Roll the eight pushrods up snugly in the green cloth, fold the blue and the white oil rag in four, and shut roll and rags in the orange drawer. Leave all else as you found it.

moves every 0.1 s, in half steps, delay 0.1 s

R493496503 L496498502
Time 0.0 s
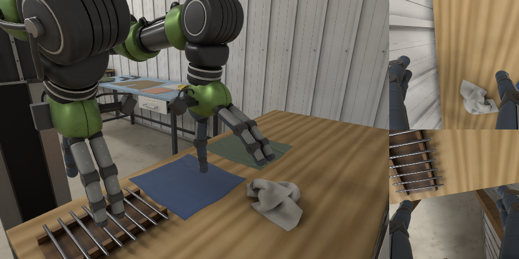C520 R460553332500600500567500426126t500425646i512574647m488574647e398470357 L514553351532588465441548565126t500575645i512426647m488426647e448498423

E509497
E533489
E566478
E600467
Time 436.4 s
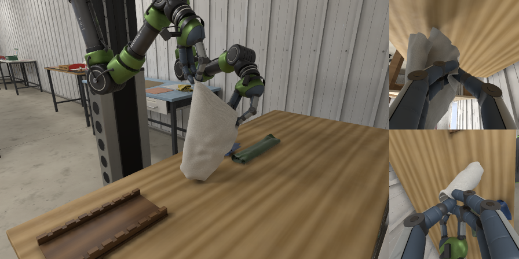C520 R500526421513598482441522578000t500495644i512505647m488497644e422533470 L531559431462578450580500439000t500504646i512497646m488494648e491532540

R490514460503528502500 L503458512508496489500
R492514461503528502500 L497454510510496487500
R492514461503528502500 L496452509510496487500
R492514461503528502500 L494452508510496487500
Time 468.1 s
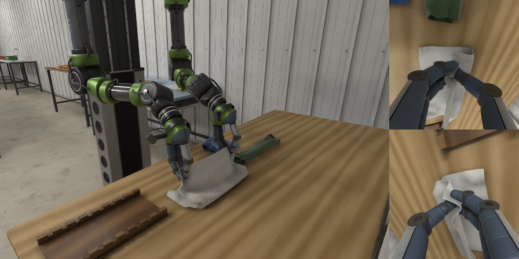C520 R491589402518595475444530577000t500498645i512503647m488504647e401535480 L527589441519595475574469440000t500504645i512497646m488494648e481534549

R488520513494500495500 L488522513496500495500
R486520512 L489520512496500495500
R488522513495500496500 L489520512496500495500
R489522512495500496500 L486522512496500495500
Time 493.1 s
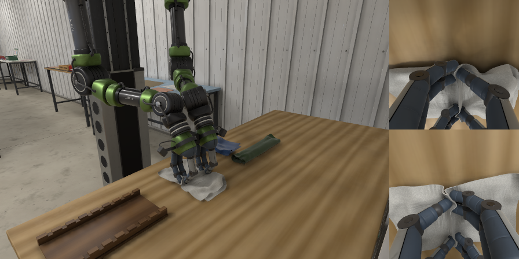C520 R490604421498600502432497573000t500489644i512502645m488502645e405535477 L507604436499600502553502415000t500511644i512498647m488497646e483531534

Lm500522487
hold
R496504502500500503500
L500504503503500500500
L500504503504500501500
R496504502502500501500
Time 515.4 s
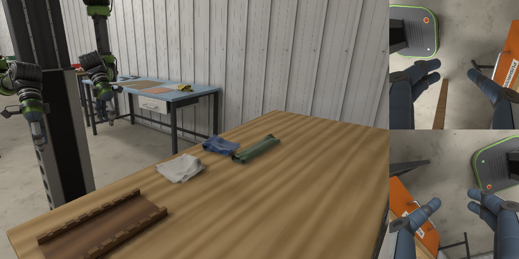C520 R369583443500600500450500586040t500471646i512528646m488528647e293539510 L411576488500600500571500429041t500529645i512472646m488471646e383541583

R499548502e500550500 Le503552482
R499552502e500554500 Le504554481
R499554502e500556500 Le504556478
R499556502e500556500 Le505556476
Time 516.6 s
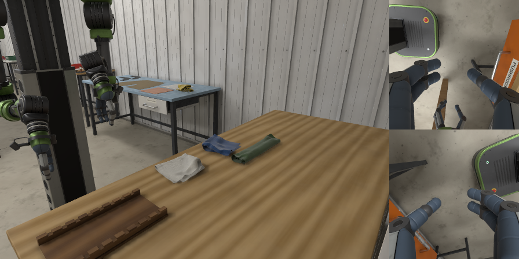C520 R369611443500600500450500586040t500471646i512528646m488528647e292565510 L411576488500600500571500429041t500529645i512472646m488471646e385566572

R499546502e500556500 Le507552460
R499542502e500552500 Le508546463
R500538503e500544500 L499500502e507540468
R500532503e500536500 Le505532474
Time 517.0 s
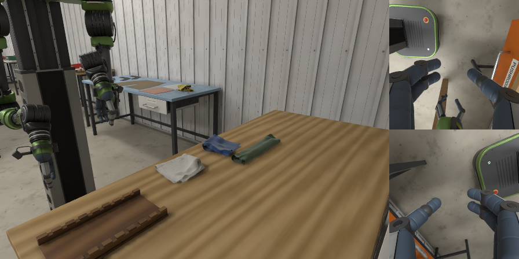C520 R369618443500600500450500586040t500471646i512528646m488528647e292574510 L411576488500600500571500429041t500529645i512472646m488471646e386575566

R500528503e500528500 Le504526478
R499522502e500522500
R499516502e500518500
R499510502
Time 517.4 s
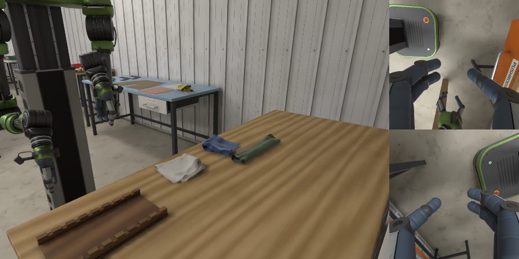C520 R369623443500600500450500586040t500471646i512528646m488528647e292579510 L411576488500600500571500429041t500529645i512472646m488471646e387579563

hold
R499502502
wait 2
R505498504497498498500 L506500505
R514496505494496495500 L515500506500498500500
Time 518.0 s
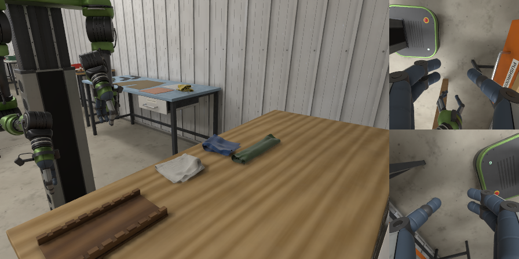C520 R369624443500600500450500586040t500471646i512528646m488528647e292580510 L411576488500600500571500429041t500529645i512472646m488471646e387580561

R530492507487494490500 L534500511
R544490511481490486500 L552500514500496500500
R559488512473486482500 L568500519500494500500
R569486515470484480500 L579498522500492500500
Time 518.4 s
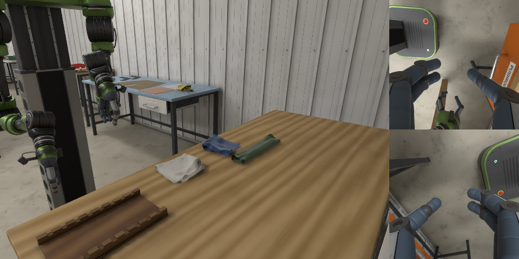C520 R372623444503600496448505585040t500471646i512528646m488528647e291580510 L414577489500600500571500430041t500529645i512472646m488471646e388580562

R576486515468482476500 L583498523500492500500
R580486513468484476500 L584498521498492499500
R584490508468484473500 L577500518500492497500
R587494501468484473500 L572498514500492497500
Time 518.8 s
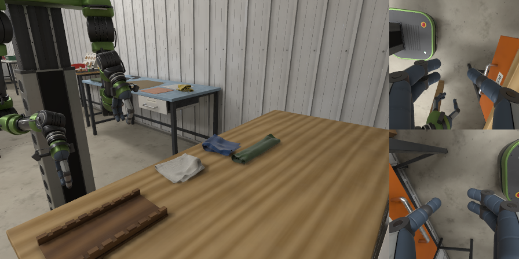C520 R385621445517596478442527577040t500471646i512528646m488528647e288580508 L429576492499600500574501433041t500529645i512472646m488471646e391580561

R591498499467484470500 L564498511501492498500
R594502495467486470500 L561498509500494500500
R593504493469486472500 L557500508500494500500
R593506493470486473500 L555500507498494499500
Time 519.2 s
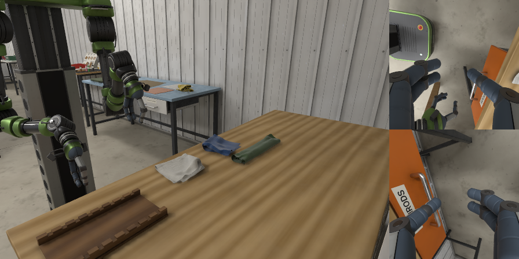C520 R400620444533587463442549565040t500471646i512528646m488528647e290580505 L440576494500600500577500436041t500529645i512472646m488471646e395579560

R587510491474486475500 L550500507498494499500
R577516488478488479500 L546498509
R562522484485492484500 L537498508500496500500
R549526482490494490500 L530498507
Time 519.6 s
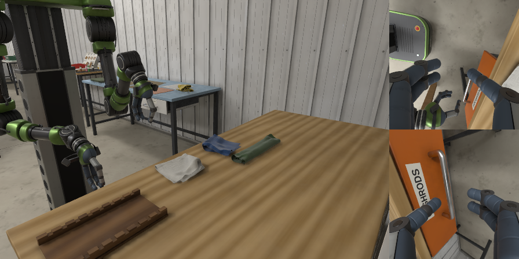C520 R415622442547575454446566552040t500471646i512528646m488528647e297582502 L448577495500600500579500439041t500529645i512472646m488471646e398579558

R532524484 L518498506
R518518486 L511500506
L505500504
R502504497
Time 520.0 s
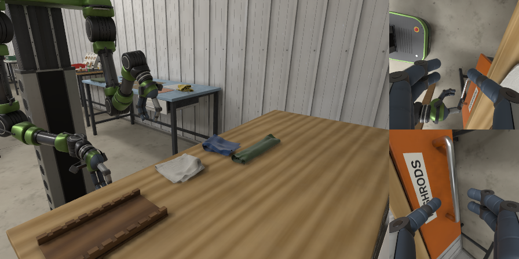C520 R422625440551571452448570548040t500471646i512528646m488528647e303582500 L453576496500600500580500440041t500529645i512472646m488471646e400578558

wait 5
L497498500
hold
hold
R501502498t500501500m500499500
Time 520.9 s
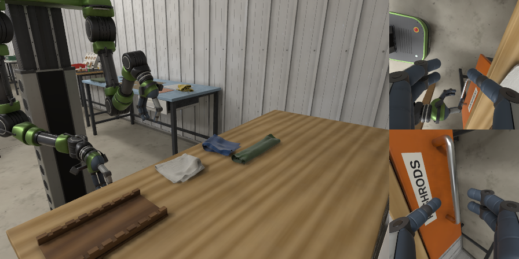C520 R422626439551571452448570548040t500471646i512528646m488528647e303582500 L453576496500600500580500440041t500529645i512472646m488471646e400578558

R504508495t500508498i500495499m500494499
R510516490t500503500i500497500m500497500
R516524485t500506498i500496499m500495499
R519528482t500513496i500490498m500490497
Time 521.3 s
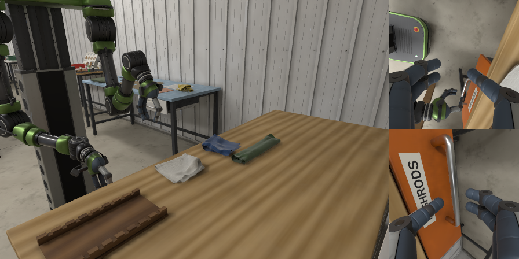C520 R423628438551571452448570548032t500475645i512525646m488525646e305582500 L453576496500600500580500440041t500529645i512472646m488471646e400578558

R520530480t500499501i500499501m500500501
R519528482m500502501
R516524485
R514520488
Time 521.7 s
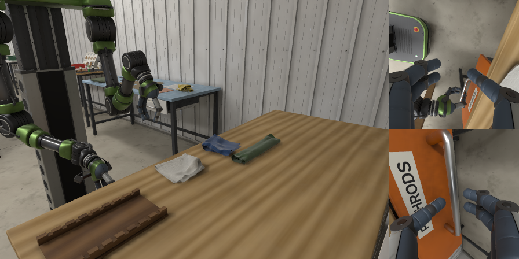C520 R427633435551571452448570548029t500477645i512523646m488523646e310582498 L453576496500600500580500440041t500529645i512472646m488471646e400578558

R510514490i500501500
R508510493
R506506495
hold
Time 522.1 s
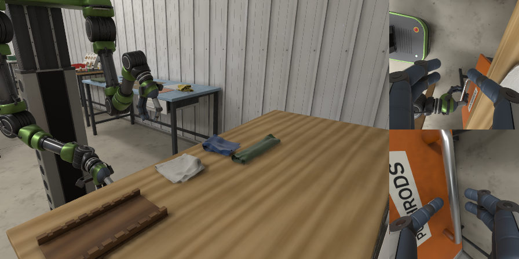C520 R428635433551571452448570548032t500475646i512524647m488524646e313582497 L453576496500600500580500440041t500529645i512472646m488471646e400578558

hold
hold
R497500500
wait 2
Rt500506500i500495500m500495500
hold
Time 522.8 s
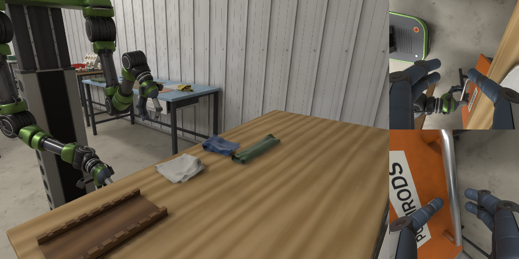C520 R429636433551571452448570548032t500475646i512524647m488524646e314582496 L453576496500600500580500440041t500529645i512472646m488471646e400578558

Rt500506500i500495500
Rt500506500i500495500m500495500
Rt500506500i500495500m500495500
Rt500506500i500495500m500495500
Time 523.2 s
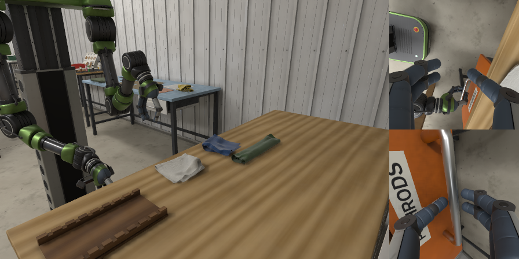C520 R429636433551571452448570548019t500483646i512518647m488518647e314582496 L453576496500600500580500440041t500529645i512472646m488471646e400578558

Rt500506500i500495500m500495500
Rt500506500i500495500m500495500
Rt500500499i500495500m500495500
Ri500495500m500495500
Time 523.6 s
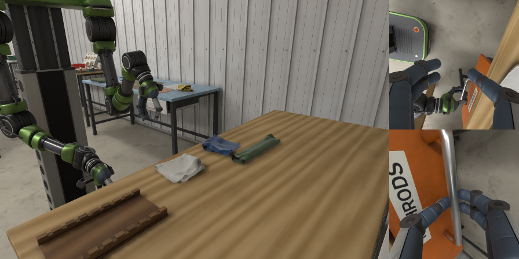C520 R429636433551571452448570548008t500488647i512513647m488512647e314582496 L453576496500600500580500440041t500529645i512472646m488471646e400578558

Rt500499499i500494500m500495500
Ri500494500m500494500
Rt500507498i500496498m500496498
Rt500518492i500488494m500488494
Rt500528484i500480488m500480488
